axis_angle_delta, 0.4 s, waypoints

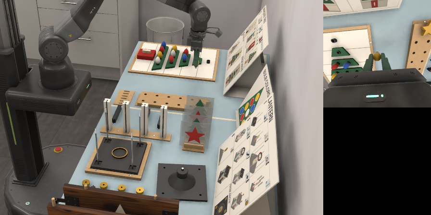R 639 171 111, 0 0 -100, 0 -100 0, 23. Base. Camera 760 -1529 1041, -13 81 -57, 98 17 2

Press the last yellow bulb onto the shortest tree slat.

position: -0.7 16.4 -0.7; rotation: 0.99 0.08 0.11 0.3; gripper: 0.0
base: 0.0 0.0 0.0
